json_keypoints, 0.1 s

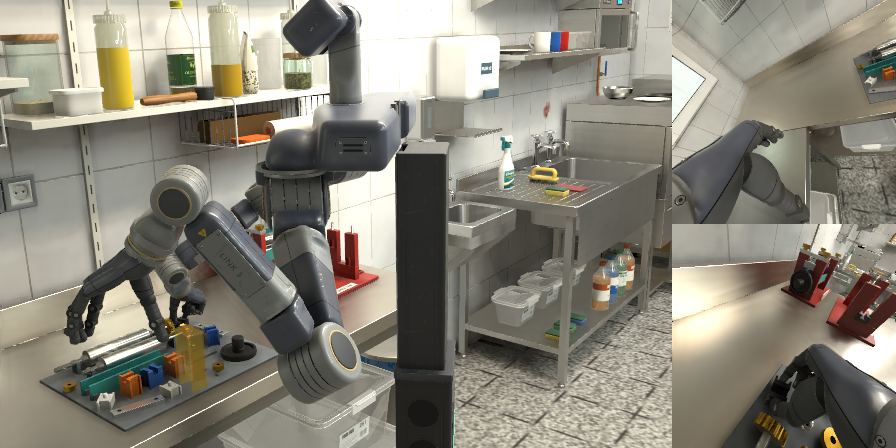R 566 -343 37, 33 -10 -94, -29 -96 0, 14, tips 15 25 124, 15 66 125, 6 43 74, -10 40 65, -21 39 59. L 282 459 363, 0 0 -100, -100 0 0, 96, tips 15 12 123, 21 -106 124, 4 -106 125, -13 -107 122, -28 -104 102. Base. Camera -209 1326 768, 19 -95 -26, -98 -19 -3
{"right": {"points": [527.0, -330.8, 150.1, 571.4, -326.7, 37.3, 561.3, -359.6, 37.4], "thumb": [14.9, 25.2, 124.1], "index": [15.4, 65.7, 125.4], "middle": [6.3, 43.5, 73.6], "ring": [-9.8, 39.9, 64.8], "little": [-21.2, 39.1, 58.9]}, "left": {"points": [282.6, 459.2, 483.1, 224.3, 459.1, 363.3, 340.3, 459.1, 362.9], "thumb": [15.1, 12.0, 123.1], "index": [21.1, -105.7, 124.2], "middle": [4.0, -106.2, 125.3], "ring": [-12.5, -106.9, 121.5], "little": [-28.1, -104.4, 102.2]}, "base": [0.0, 0.0, 0.000]}

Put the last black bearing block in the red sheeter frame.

{"right": {"points": [527.4, -330.9, 165.5, 569.7, -333.7, 52.8, 563.9, -352.8, 52.8], "thumb": [16.7, 43.8, 119.2], "index": [17.3, 49.8, 120.4], "middle": [6.3, 43.5, 70.6], "ring": [-9.8, 39.9, 61.8], "little": [-20.2, 39.1, 55.9]}, "left": {"points": [282.5, 459.2, 483.1, 224.1, 459.1, 363.4, 340.1, 459.1, 362.9]}}
